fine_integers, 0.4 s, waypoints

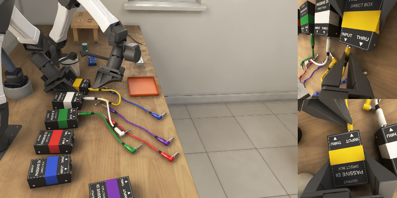R 229 27 23, 58 -3 -81, -4 -100 1, 65. L 303 14 30, -29 -60 -75, 3 78 -63, 11. Camera 481 -829 548, 5 83 -56, 100 -2 5
22863,2686,2257,29733,-558,9494,6473,30254,1404,3031,-1786,-27035,9514,1149

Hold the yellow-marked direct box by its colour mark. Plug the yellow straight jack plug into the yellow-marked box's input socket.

22859,2626,2319,29699,-441,9479,7500,30278,1438,2986,-1788,-27066,9474,2750
